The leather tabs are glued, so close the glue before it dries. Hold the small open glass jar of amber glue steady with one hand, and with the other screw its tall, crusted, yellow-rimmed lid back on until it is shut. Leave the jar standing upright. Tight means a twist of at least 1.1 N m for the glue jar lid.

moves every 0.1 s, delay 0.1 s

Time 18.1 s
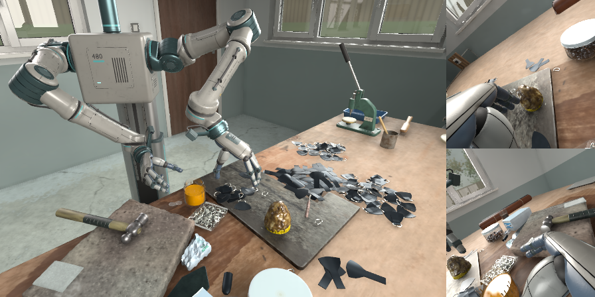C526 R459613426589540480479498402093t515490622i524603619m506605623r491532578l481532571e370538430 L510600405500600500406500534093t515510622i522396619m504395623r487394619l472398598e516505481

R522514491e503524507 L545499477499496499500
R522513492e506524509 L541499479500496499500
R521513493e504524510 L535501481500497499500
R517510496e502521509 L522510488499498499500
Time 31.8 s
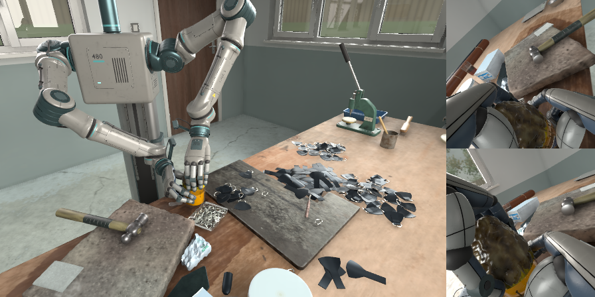C526 R476623421589540479478498402061t514510623i525587623m506584623r492528565l483531557e373556437 L474612424499600500502500600068t519491622i522408622m505408623r487416619l472415605e511492483

L499499497500458500500t498511499i500496499m500496500e493508474
L499501497501455500500t497507500i500499500m500499500r500493500
L499501498501454500500
L500501499500454500500t498499500i500502500
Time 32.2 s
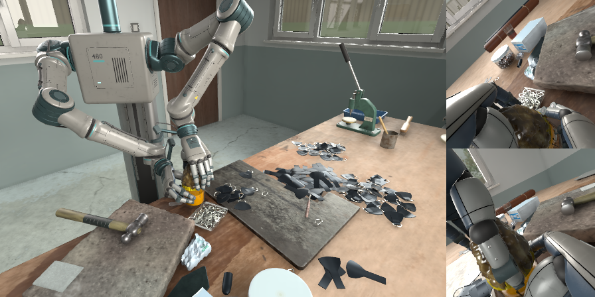C526 R476623421589540480479498402061t514510623i524587623m506584623r492528565l483531557e373556437 L474611423500600500444500583082t517501622i521404621m504404623r487405619l472406602e508494473

L500501498500453500500i500501500
L500501498500454501500e488516476
L500501498500455501500
L501504499500462500500
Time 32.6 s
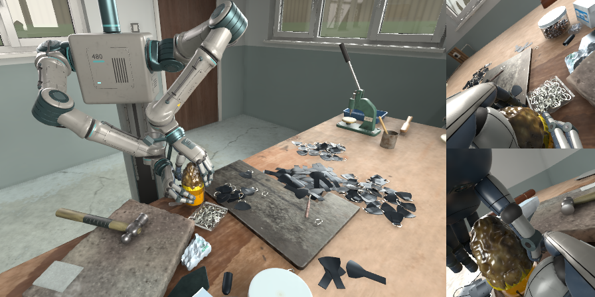C526 R476623421589540480479498402061t514510623i525587623m506584623r492528565l483531557e373556436 L475612423500600500404500527080t515500622i521405621m504404623r487405619l472406602e503500460

Rt501539488i499482501m500479496 L501506499500471500500
L501504500500484500500
hold
L500500499500499500500
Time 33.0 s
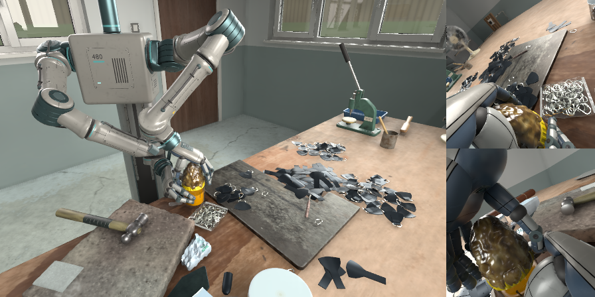C526 R476623421589540480479499402062t514510623i525588623m507584623r492528565l483531557e372556436 L475613423500600500400500492080t515500622i521405621m504404623r487405619l472406602e501505455

hold
hold
Lt501495500i500514502m500504500r501505500l500504502
hold
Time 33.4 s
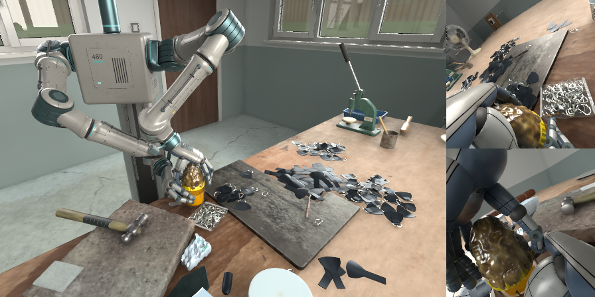C526 R476623421589540480479499402062t514510623i525588623m507584624r492528565l483531557e372556436 L475613423500600500400500491080t514500622i521406621m504405623r487405619l472406602e501505455

Rt502539488 Lm500504500r500505500l500504502
Li500499500m500504500r500505500l500504501
Lt500501500m500504500r500505500l500504501
Lm500504500r500505500
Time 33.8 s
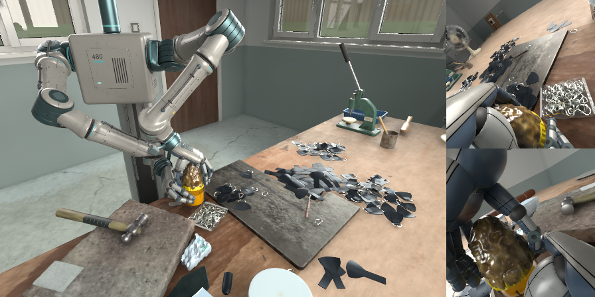C526 R476623421589540480479498402062t515510623i525588623m507584624r492528565l483531557e372556436 L475613423500600500400500491069t515497622i521415623m504410623r488412619l472412604e501505455

Lm500505500r500505500l500499500
Lm500505500r500505500
Lm500505500r500505500l500499500
Lt501493500i500503500m500502499r500502500l500506502
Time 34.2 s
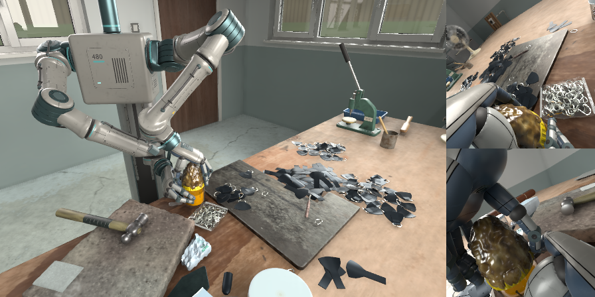C526 R475623421589540480479498402062t515510623i525588623m507584624r492528565l483531557e372556436 L475613423500600500400500491068t515498622i521414623m504415623r488418619l472412604e501505455

Lt501478499i499511500m500505499
Rt503539488 Lt502464494i499519499m500510498
Lt502462492i499521499m500514498r500501500
Lt502460490i499524497m500518497r500507499l500503501
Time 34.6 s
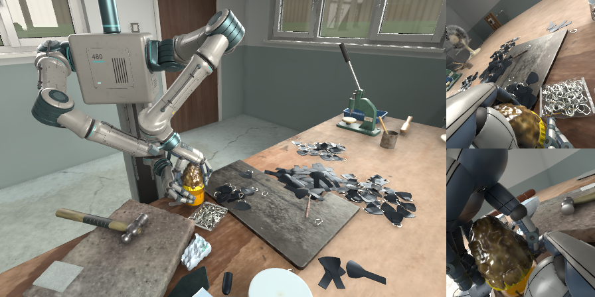C526 R476623421589540480479498402061t515510623i525588623m507584624r492528565l483531557e372556436 L475613423500600500400500491063t515493622i521416623m504414623r487419619l472418606e501506455

Ll500504501
Li499524497
Lm501517497r501507500
L500501501500501500500
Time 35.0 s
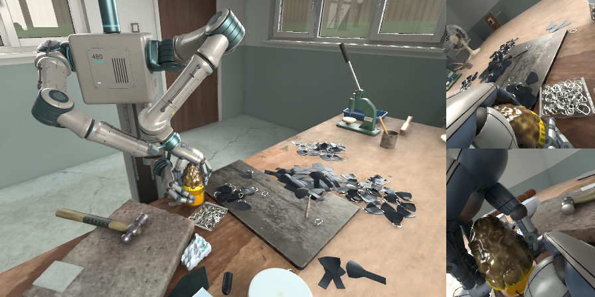C526 R476623421589541480479498402062t515510623i525588623m507584624r492528565l483531557e372556436 L475613423500600500400500492062t515493623i522417623m503415623r487420619l473421607e501506455

L500504500500507500500
Rt503539488i497481501m498480496 L499507499501515499500
L499506499501522499500
L499506500500527500500t497461489m502516497r501507499
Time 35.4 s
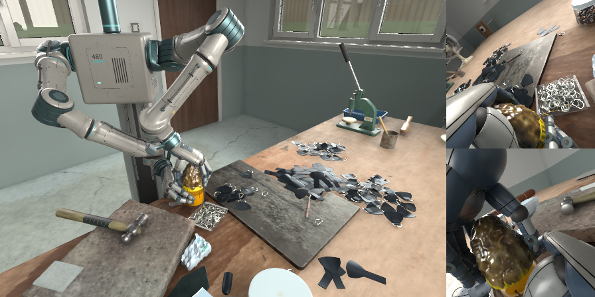C526 R475623421589540480479498402062t516510623i524588623m506583624r492528565l483531557e372556436 L475614423500600500400500506061t521492623i521417623m503416623r487422620l473422607e501505455

L499506499500525500500t492462489i500525497e505497506
L499505499500521499500t486462489i500526497m503516497r501504499
L498505499500514499500t482463489r501502500
Lt479463489r502501500
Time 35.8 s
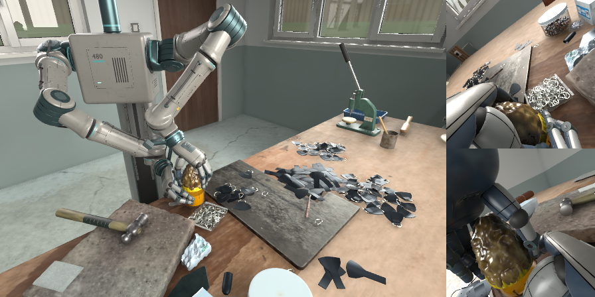C526 R475623421589540478477498403062t518509623i523588623m505583624r492528565l483531557e373556437 L475614423500600500406500535058t530490622i519416623m502417623r487425619l473422607e502502458

Rt499540487m500481496 Lt476463488m504516497
hold
Rt498540487 L499505499501505500500i502527497r502504499
L499505500501510500500
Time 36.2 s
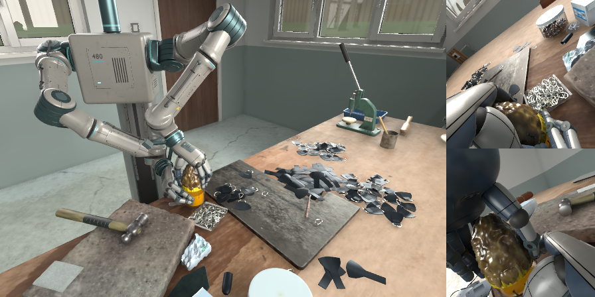C526 R475623421588540477476497403062t518509623i523588623m505583624r492528565l483531557e373557437 L474614423500600500407500536059t528490623i519416623m502417623r487423619l473422607e502502458

Rt497539487i500481500 L499505500500515500500r502506499
L499505500500513500500
hold
Rt496539487
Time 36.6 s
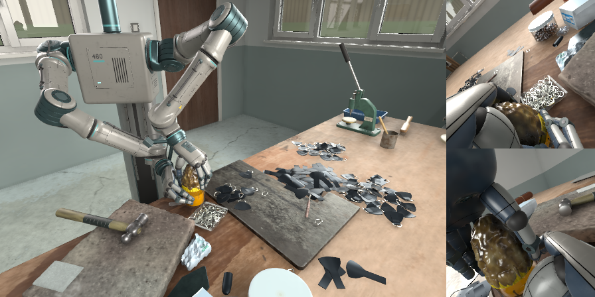C526 R475623421588540477476497403062t518509623i523588623m505583624r492528565l483531557e374557437 L474614423500600499411500545059t528490623i520416623m502417623r487424619l473422607e503501460

hold
L499504500501506499500
L499504500501511499500t478462487i501526497m505516497
L498505500500515499500
Rt495539487i501481500m501481496 L498505500500513500500
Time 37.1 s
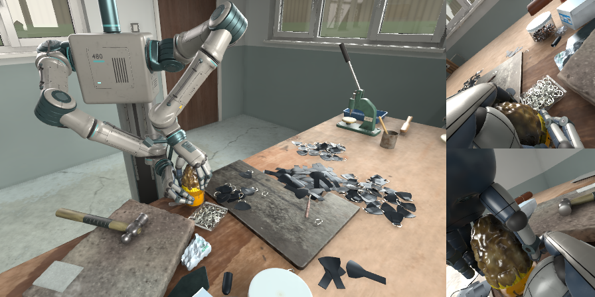C526 R475623421588540477475497403062t517509623i523588623m505583624r492528565l483531557e374557437 L474614423500600500412500548059t528490623i520416623m502417623r487424619l473422607e503501460

Li501525497r502504500
hold
hold
Rt496521496i500491501m500491499r500500499 L500502500500497499500r502502499
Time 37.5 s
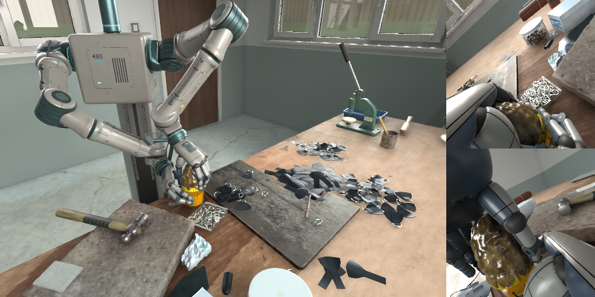C526 R475623420588540476475498403061t517509623i524588623m506583623r492528565l483531557e374557437 L474614423499600500416499554059t528490623i521416623m503416623r487424620l473422607e504500461

Rt501500500i499500500m499500500r500500501l500500499 L501501500500490499500
Rt500498500i500502500m500502500r499500500l499500500 L501500499500487499500t478461487i500524498m503516497r502505499
R498498502t500497500i500504499m500504500r500500499l500500501 L502498499500485499500
R488494503t498491499i501511498m500512500r500500503l500500503 L502499500500485500500t490462487i498520498m500518497r502507499
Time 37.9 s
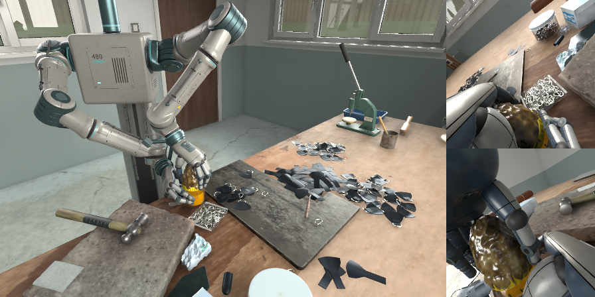C526 R476623421589540478477498403066t518506623i523589623m506584624r492528565l483530556e373557437 L474614423500600500408500540060t512490623i524417623m507413623r488417619l473422607e502501459

R477488505t498484498i500513497m500518500r500501505l500500505 L502500501500487500500
R470483506t497485497i500510497m500514499r500501505l500501510 Lt502463489i497517498r501509500
R469480508t498492498i500503499r500501503l500501506 L499497500500498499500t510465491i497515499m498519497
R471476508t499501500r499502506e477481489 L499490500t516465492r500511500
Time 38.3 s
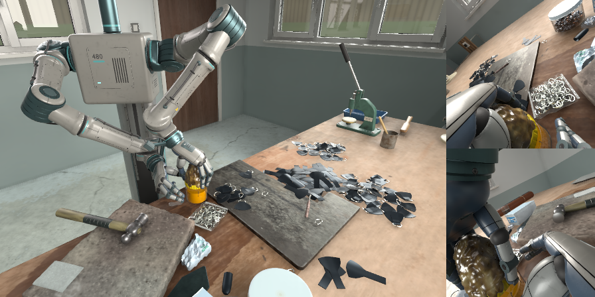C526 R467619423589541480479498402093t516490621i524601620m506601624r492529570l483530562e367551432 L475614423500600500403500523057t494489620i524421623m508412623r490411619l473422607e502502457

R476475507t500504501r499502506l500501502 L500483499t518464492r499510500
R481477506t500504501l500501502 L500479500t517464491i497515498m498520497
R485481505r500501503l500501506 L500479501e507491513
R492489503 L500487500t510462490i497517498r501509500e506495509
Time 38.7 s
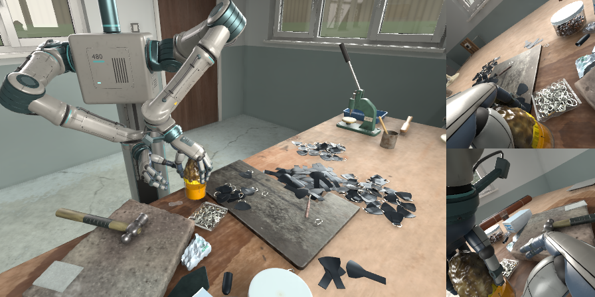C526 R456609425589541480479498402093t515491621i524601620m506602623r491531576l482532566e358542428 L475608423500600500403500523059t507490622i524419623m506412623r488413619l473422607e502499460

R498496501 Le501499502
L500499500
R500500499
hold
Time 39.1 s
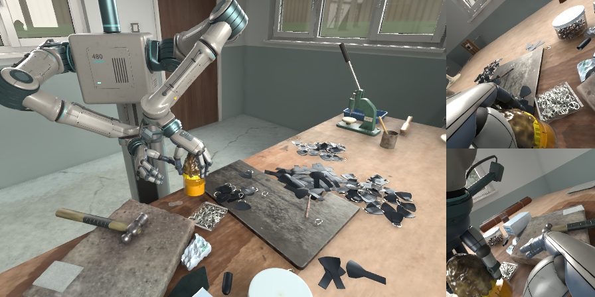C526 R454606426589541480479498402093t515492622i524601620m506602623r491532578l482532570e356540427 L475605423500600500403500523059t514490623i523419623m505413623r488415620l473422607e503498462

Lt504462489i498518498r501508499
L500495499
L501484495
L505479486501500500500r501508500
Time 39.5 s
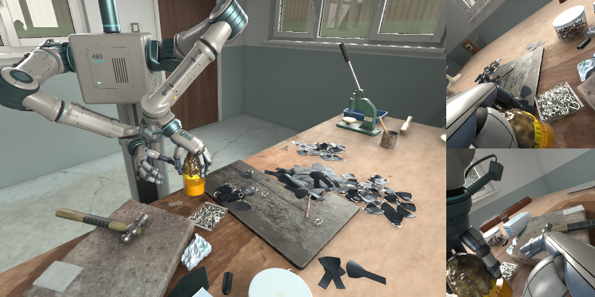C526 R454606426589541480479498402093t515492622i524601620m506602623r491532579l482532570e356540427 L475604423501600500403501523059t516490623i523419623m505413624r488416619l473422607e503497463

L512485469502500500500
L517494454503500500500
L519499447503500499500
L519499447503500499500t499462489
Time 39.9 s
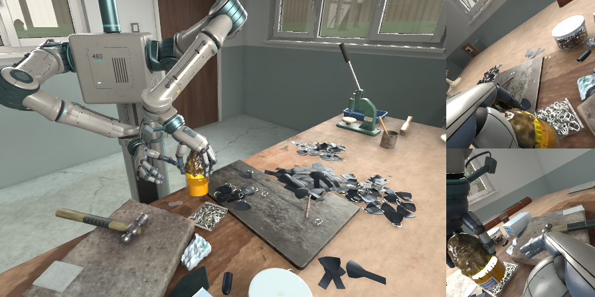C526 R454606426589541480479498402093t515492622i524601620m506602623r491532579l482532570e356540427 L480598411500600503403500522059t518490623i523419623m505413624r488417620l473422607e503496463

L519498448502500499500
L519497449502500499500
L519497449502500499500
L519498448502500499500
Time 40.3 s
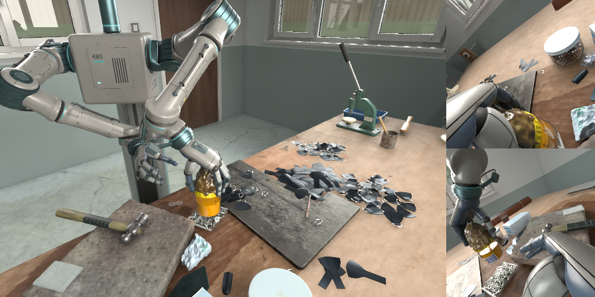C526 R454606426589541480479498402093t515492622i524601620m506602623r491532579l482532570e357540427 L489599389501600508402499522059t517490623i523419623m505413624r488417620l473422607e497500454

L519500449502499499500t498462489
L516506456501500499500
L511518469500500499500
L506528484500500499500
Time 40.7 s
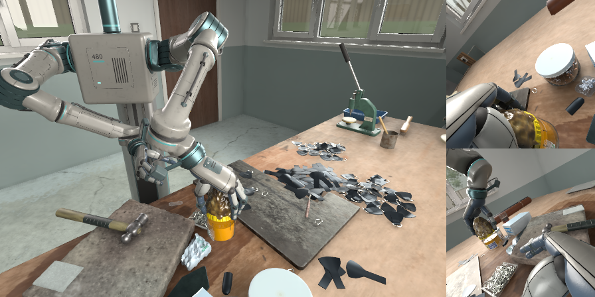C526 R454606426589541480479498402093t515492622i524601620m506602623r491532579l482532570e357540427 L497600368501599512402499521059t517490623i523419623m505413624r488417620l473422607e488509443

L503529493
L501525498
L499518500
L499510501
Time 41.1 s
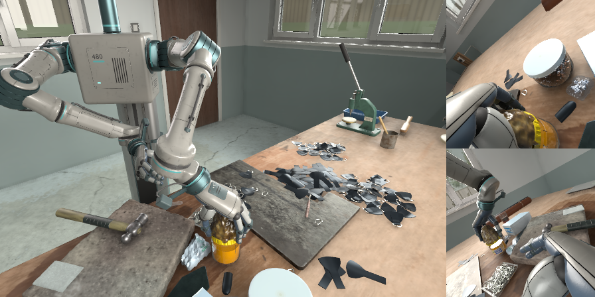C526 R454606426589541480479498402093t515492622i524601620m506602623r491532579l482532570e357540427 L499612363502599512402499521059t516490623i523419623m505413624r488417620l473422607e483520439

L500504501t498462488i497519498r502508499
hold
hold
hold
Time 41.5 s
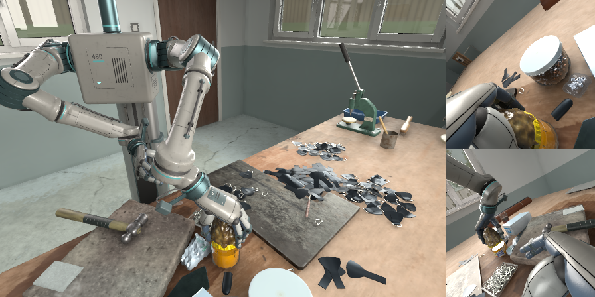C526 R454606426589541480479498402093t515492622i524601620m506602623r491532579l482532570e356540427 L499615363502599512402500521059t516490623i522419623m505413624r488416620l473422607e483521438

L500502501
Lt497477496i499512499m501512498r501505500
L500501501t499496500i500502500m500502500r500501500
L501500501t500502500i500498500m500498500r500498500l500498500
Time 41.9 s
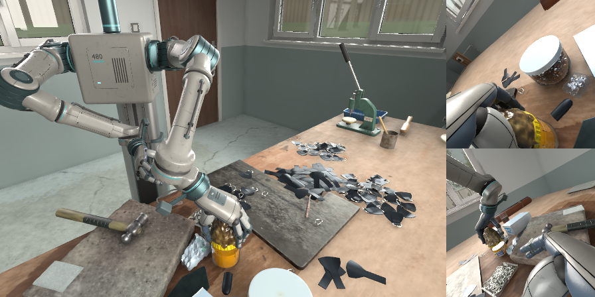C526 R454606426589541480479498402093t515492622i524601620m506602623r491532579l482532570e356540427 L499615363502599512402499521059t516490623i522419623m505413624r488416619l473422607e483521438

Lt500503500i500496500m500496500r500496500l500496499
L500494501t500508499i499493500m500492500r500493500l500489497
L500480501t499517498i499482496m500483499r500485500l499482493
L500464501t499513499i499483496m500488499r500489500
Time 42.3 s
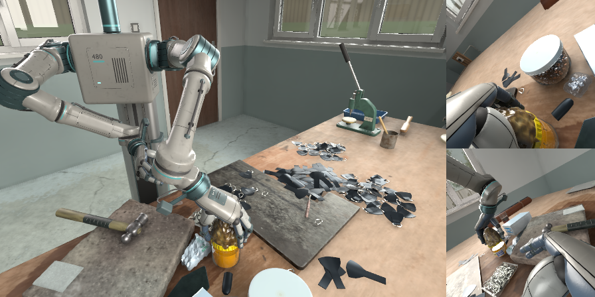C526 R454606426589541480479498402093t515492622i524601620m506602623r491532579l482532570e356540427 L499614364502599512402499521069t516495623i522413623m505408624r488411620l473417606e483521439

L499453502t499506499i499490497m500496499
L500450504500502500500t499500500i500499500r500497500l500497498
L500459510498507501500
L500469515497512501500
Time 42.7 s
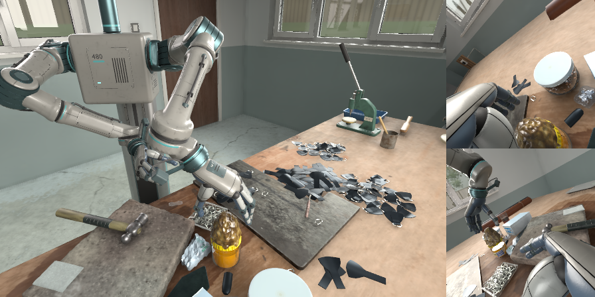C526 R454606426589541480479498402093t515492622i524601620m506602623r491532579l482532570e356540427 L499596364502599511402500522093t515507622i521399620m505398623r488400620l472402600e486508443

L500477520496515502500m499500500
L499482521495516502500
L499484522495516503500e533491537
L499488518496513502500
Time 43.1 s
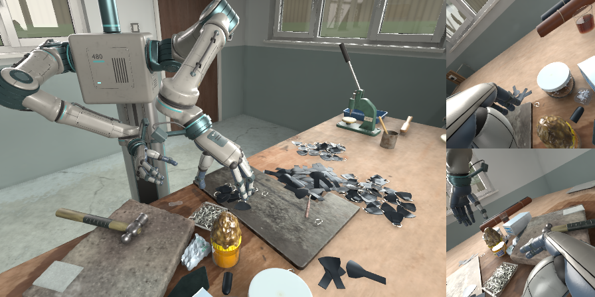C526 R454606426589541480479498402093t515492622i524601620m506602623r491532579l482532570e356540427 L498584372502600504409500542092t515506622i522400620m504399623r488399620l472401600e498498457

L499494510498508501500
L499499502
hold
hold
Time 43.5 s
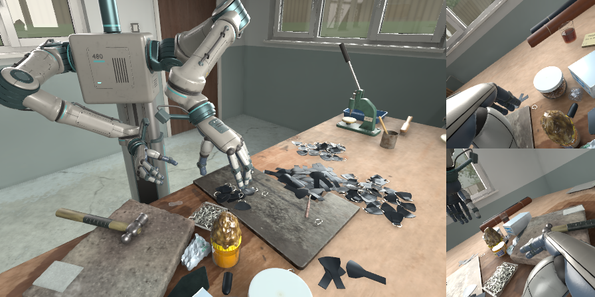C526 R454606426589541480479498402093t515492622i524601620m506602623r491532579l482532570e356540427 L498581376500600500416500554092t515506622i522400620m504399623r488399620l472401600e505497466

hold
hold
hold
hold
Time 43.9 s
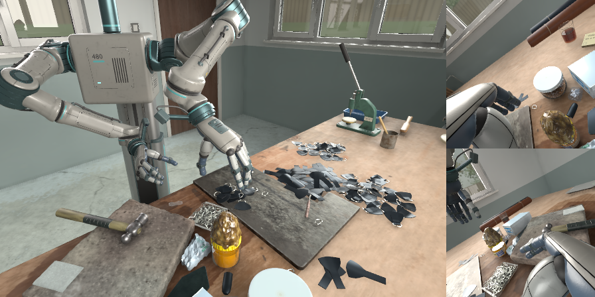C526 R454606426589541480479498402093t515492622i524601620m506602623r491532579l482532570e356540427 L498581376500600500415500553092t515506622i522400620m504399623r488399620l472401600e505497465

hold
hold
hold
hold
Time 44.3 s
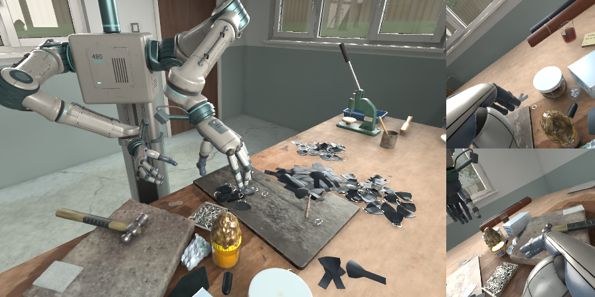C526 R454606426589541480479498402093t515492622i524601620m506602623r491532579l482532570e356540427 L498581376500600500415500553092t515506622i522400620m504399623r488399620l472401600e505497465

hold
hold
hold
hold
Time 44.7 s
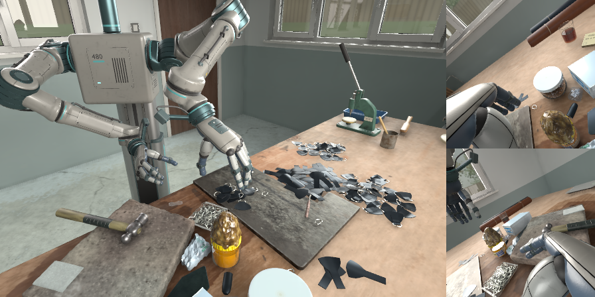C526 R454606426589541480479498402093t515492622i524601620m506602623r491532579l482532570e356540427 L498581376500600500415500553092t515506622i522400620m504399623r488399620l472401600e505497465

hold
hold
hold
hold
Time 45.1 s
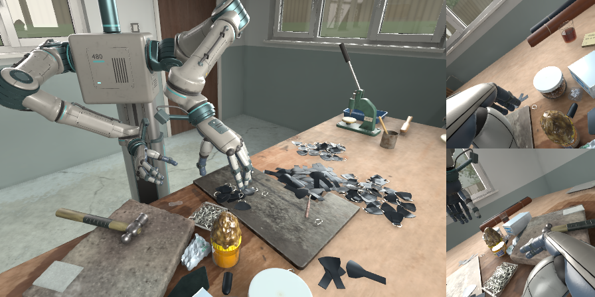C526 R454606426589541480479498402093t515492622i524601620m506602623r491532579l482532570e356540427 L498581376500600500415500553092t515506622i522400620m504399623r488399620l472401600e505497465

done
